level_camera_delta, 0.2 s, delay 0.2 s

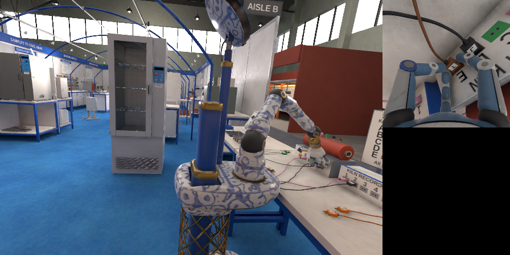R 842 425 1085, 39 91 13, 87 -41 28, 27, tips 0 -9 131, 28 14 147, -21 11 142. Base. Camera 1325, 1 20 98, 100 -6 0

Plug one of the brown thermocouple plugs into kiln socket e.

R503499499500500500499t500500500i500500500m503501505 B500500500
